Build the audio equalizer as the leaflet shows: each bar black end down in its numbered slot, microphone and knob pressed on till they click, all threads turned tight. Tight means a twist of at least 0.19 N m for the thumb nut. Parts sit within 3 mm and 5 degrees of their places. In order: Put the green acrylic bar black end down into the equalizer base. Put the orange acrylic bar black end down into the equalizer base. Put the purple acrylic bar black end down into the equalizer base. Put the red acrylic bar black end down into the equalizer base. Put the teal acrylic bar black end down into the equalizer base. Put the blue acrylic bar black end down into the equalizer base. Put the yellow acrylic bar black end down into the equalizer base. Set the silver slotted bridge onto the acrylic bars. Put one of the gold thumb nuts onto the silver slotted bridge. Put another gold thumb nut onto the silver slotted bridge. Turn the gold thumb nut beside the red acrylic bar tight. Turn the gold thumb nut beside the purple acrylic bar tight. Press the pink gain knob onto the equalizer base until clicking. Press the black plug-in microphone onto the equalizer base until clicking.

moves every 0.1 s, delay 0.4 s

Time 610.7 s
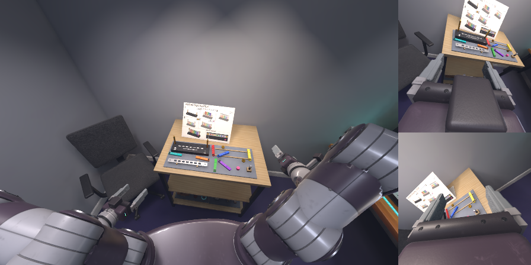C544 R603632350519540590584540465094e570545281 L426657314529534589595486474094e402568263

hold
R500497500 L500497500
R500490500e500491500 L500490500e500491500
R500482500e500482500 L500482500e500483500
R500476499e499477499 L500476499e501476499
R500474499e497476497 L500474499e503474499
R500474499e497476498 L500474500e502475500
R500477500e499478500 L500477500e500477500
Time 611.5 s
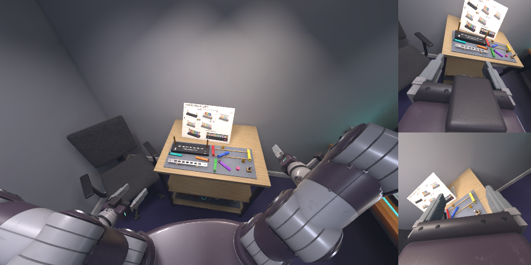C544 R603631350519540590584540465094e570545281 L426656314529534589596486474094e402568263

R500479500e501479501 L500479500e499480500
R500485500e506482504 L500485500e495486501
Re506490504 L500492500e495494501
R500499500
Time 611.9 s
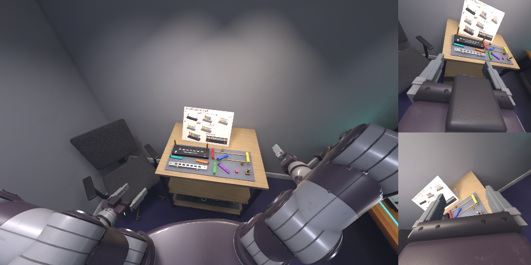C544 R602630350519540590584540465094e569546280 L426655314529535589596486474094e403568263

R500499500
hold
hold
B501500499
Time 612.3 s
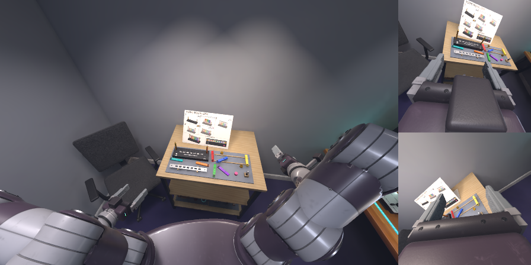C544 R602632350519540590584540464094e571546282 L426657314530534589595486474094e401569263

B507497495
B517490488
B529483480
B540478472
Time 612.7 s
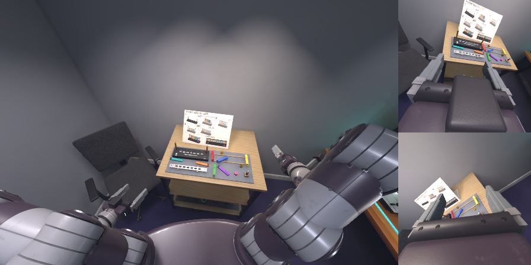C544 R602632350519540590584540465094e570545281 L426657314529534589595486474094e402568263

B549473466
B553470463
L501500501 B554469462
B552471463
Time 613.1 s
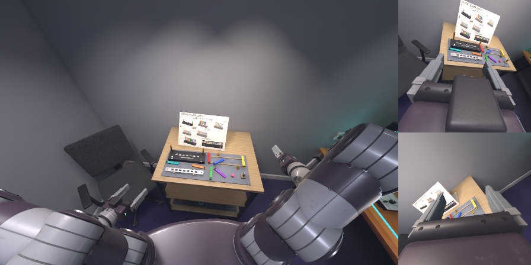C544 R603631351519539590585540465094e571545283 L427656316530534589595486474094e402568263

B547474467
B539478472
B529484480
B517491488
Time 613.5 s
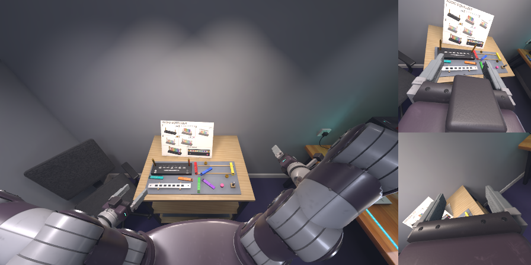C545 R602632350519540590584540464094e570545280 L426657314529535589596486474094e401568262

hold
hold
hold
hold
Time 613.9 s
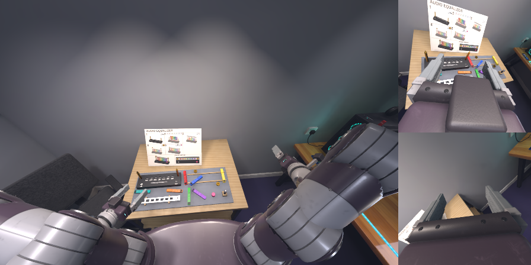C545 R602632349519540590584540465094e569545278 L426657313529535589596486474094e400568259

hold
hold
hold
hold
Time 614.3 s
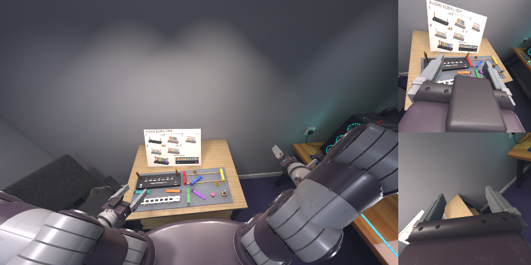C544 R603631350519539590584540465094e571545282 L427657314529534589595486474094e402568264

hold
L502508501494502503460
L504518505488505506460
L507527509482507509460
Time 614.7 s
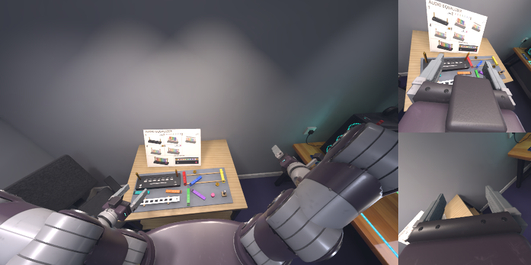C545 R602632350519540590584540465094e570545281 L426657314529535589596486474094e401568263

L508534511477509512470
L509536512476509514500
L508535513476508515500
L510536515476507517500
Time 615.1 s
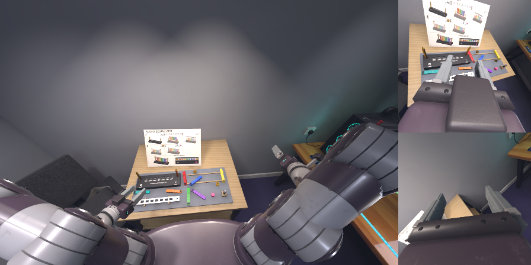C544 R603632350519540590584540465094e571545282 L427662316531546583595488471053e404567267

L512536517476506518500
L516535519477503518500
L521534521477499518500
L528533522477495516500
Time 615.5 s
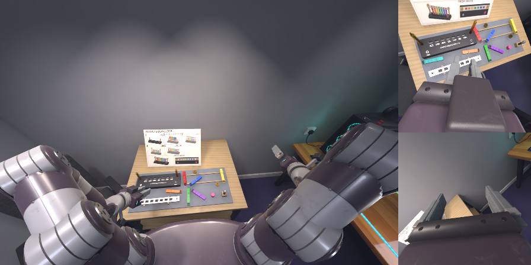C544 R602632350519540590584540464094e570545281 L431678322528577558592495462025e415564283

L534530521479492513500
L539527519480488510500
L542525515480485508500
L545523512480483505500
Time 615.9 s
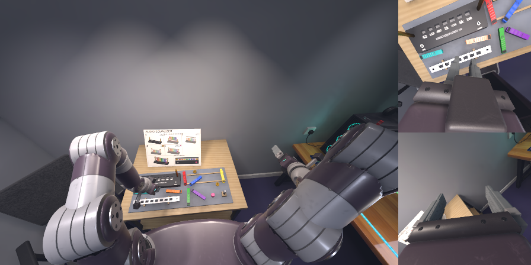C544 R602632350519540590584540464094e570545281 L441695332505597523592505461025e441571304

L548522508480481501500
L548519504481480498500
L546516501482482496500
L533514499487487496500
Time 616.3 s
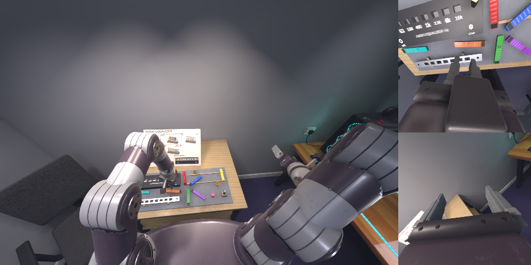C544 R602632350519540590584540464094e570545281 L456705339492600496597507476025e456581314

L520512497492491497500
L507508497
L500505498499498498500
L498503498
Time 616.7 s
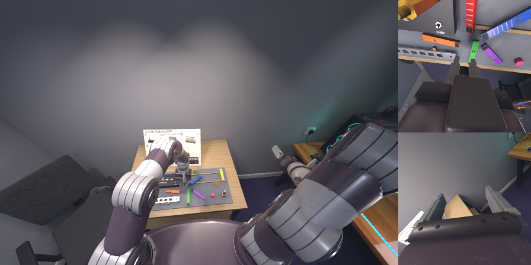C545 R602632350519540590584540464094e570545281 L477713341498594467600502502025e468598323

hold
hold
hold
hold
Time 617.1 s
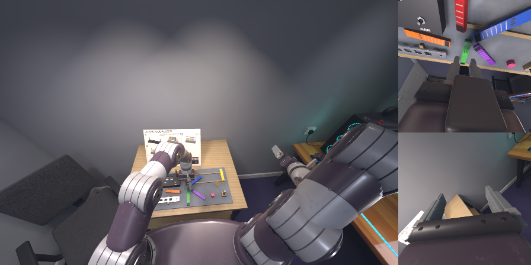C544 R602632350519540590584540465094e570545281 L481716340503593462600500508025e469605325

hold
L498499498
L497498498
hold
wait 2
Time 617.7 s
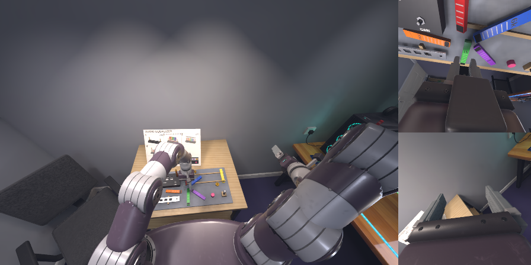C545 R602632350519540590584540465094e570545281 L481716340503593462600500508025e469605325

L501508497501501500500
L503517495
L503520492501500500500
L501519492
L500514493501500499500
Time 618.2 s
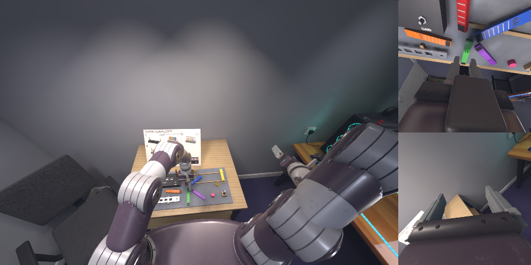C544 R602632350519540590584540465094e570545281 L480716340503593463600500507025e469605325

L500508496
L499503498
L499501498
hold
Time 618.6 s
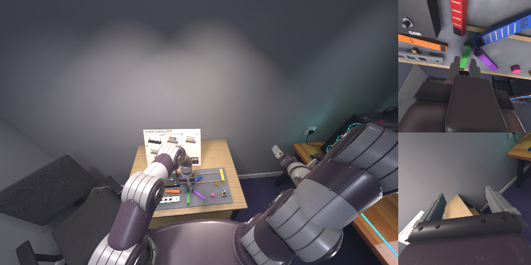C545 R602632350519540590584540465094e570545281 L481725337503593463600500507025e470611325

hold
hold
hold
hold
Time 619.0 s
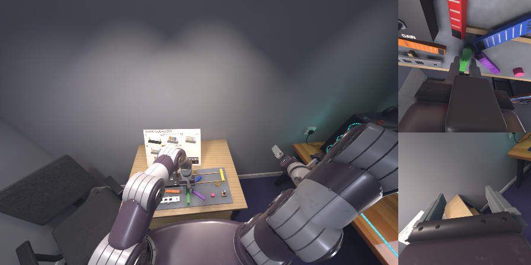C544 R602632350519540590584540465094e570545281 L482727336503593464600499507025e470612325

L500500500
L500501500
L500502499
L500502499
L500502500
hold
L499499499
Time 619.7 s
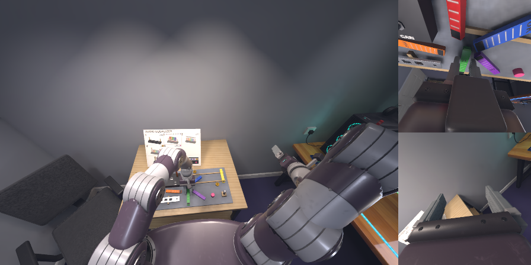C545 R602632350519540590584540465094e570545281 L482727337503593464600499507025e470613325

hold
hold
hold
hold
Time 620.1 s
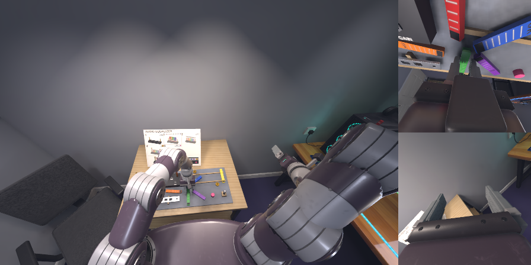C544 R602632350519540590584540465094e570545281 L482728337503593464600499507025e471614325

hold
L499499499500500500475
hold
hold
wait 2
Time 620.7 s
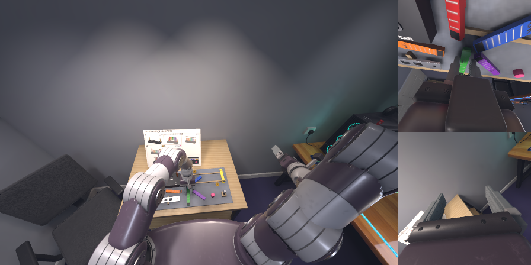C544 R602632350519540590584540465094e570545281 L482728337503593464600499507025e471613325

Le502498503
Re501499502 Le503496507
hold
Re499500500 L499497499501500500500e502494505
L497487498503501500500
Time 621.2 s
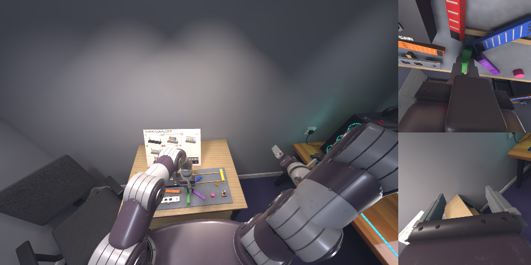C544 R602632350519540590584540465094e570545281 L482728337503593464600499507017e471613325

L492477496506501501500
L482469494513502501500
L473467494520503502500
L467470497524503501500
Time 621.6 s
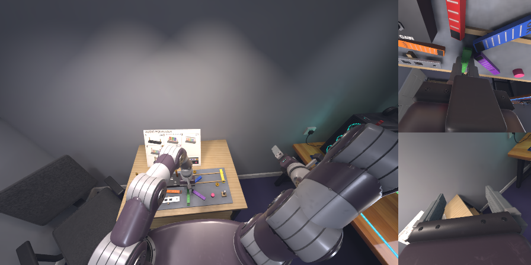C545 R602632350519540590584540465094e570546281 L482727337503593465600499507017e471612327

L467476501525502500500
L468481504525501499500
L469483506525501499500e477485487
Re497502497 L467485506525501500500e475492488
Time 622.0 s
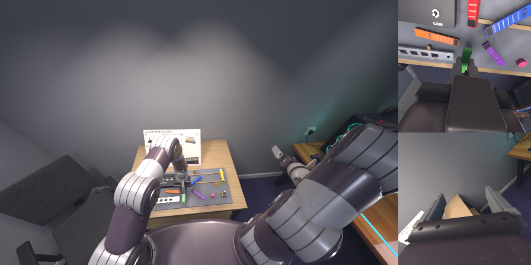C544 R602632350519540590584540465094e570546281 L472714335501600491600500503017e466589322

L467484507526500501500
L467483508527499501500
L468484508527498501500
L469485509528498502500
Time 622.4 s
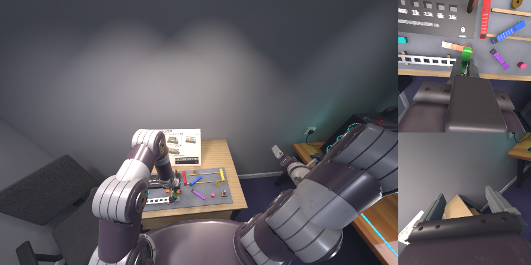C544 R602631350519540590584540465094e570545281 L460706337502597523600498501017e459581318

L469486510528497502500
L469489511528496502500
L470492512528495501500
L473500515526495501500
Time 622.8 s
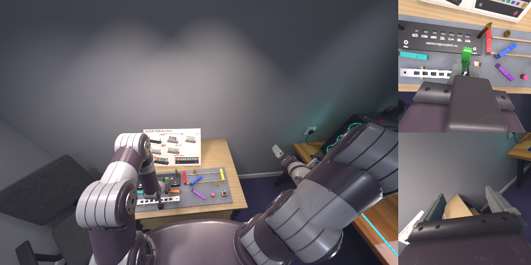C544 R602631350519540590584540465094e570545281 L445698341500579562600499502017e444584315

L476509518522496502500
L484513517514497502500
L491512515507498501500
L497509511
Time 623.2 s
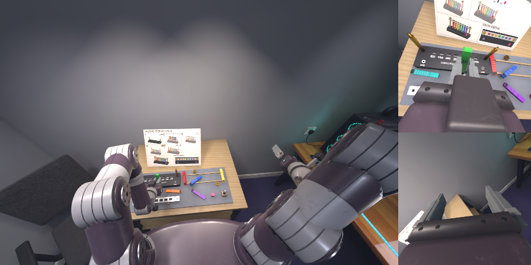C544 R602631350519540590584540465094e570545281 L435695346494553584600500507017e434595314

L499505506
hold
L499501500
hold
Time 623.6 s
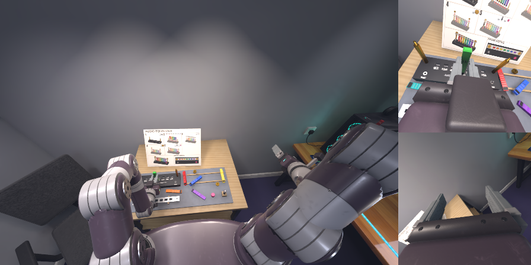C544 R602631350519540590584540465094e570545280 L429700353490537592599500510017e429612314

hold
L500499499
hold
hold
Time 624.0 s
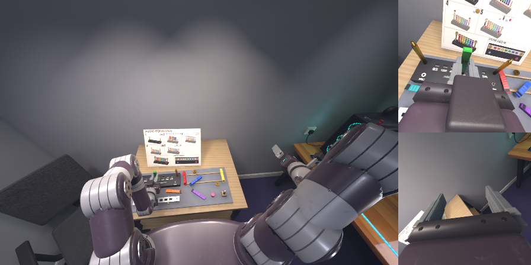C544 R602631350519540590584540465094e570545281 L428701355490537592599501511017e429612315

hold
hold
L501499499
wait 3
L500500499
L499500502
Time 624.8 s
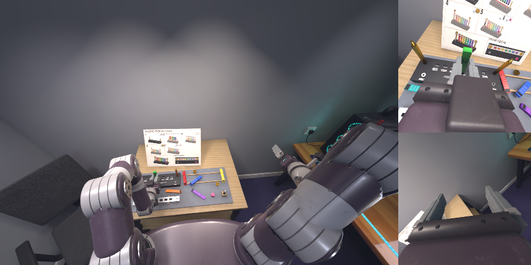C544 R602631350519540590584540465094e570545281 L429701355490537592599501511017e430612315

L499501504
L499501505
L499500504501500499500
L499500504
L499501504
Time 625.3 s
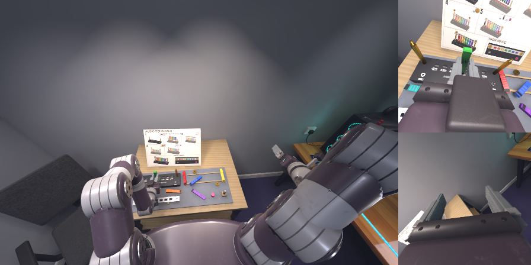C544 R602631350519540590584540465094e570545281 L429701355490537592599501511017e430612315

L500501505
L500501504
L499502504501501500500
L499503503
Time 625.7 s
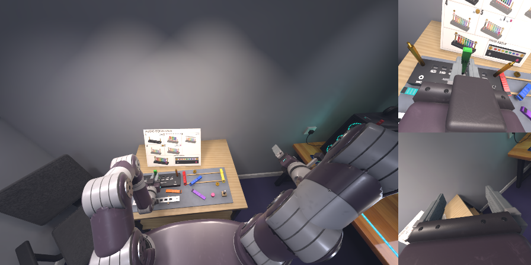C544 R602631350519540590584540465094e570545281 L428702358490537593599500510017e430613315

L499504501
L499505499
L500505498
L500504499
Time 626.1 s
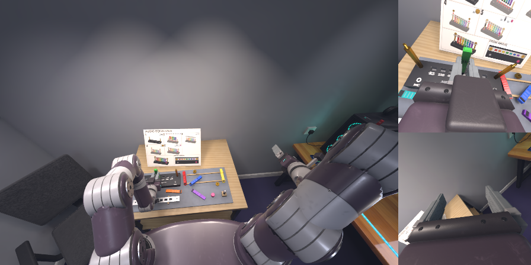C544 R602631350519540590584540465094e570545281 L428703360491536593600500510017e430615316

L500504499
L500506499
L500505499
L500505499
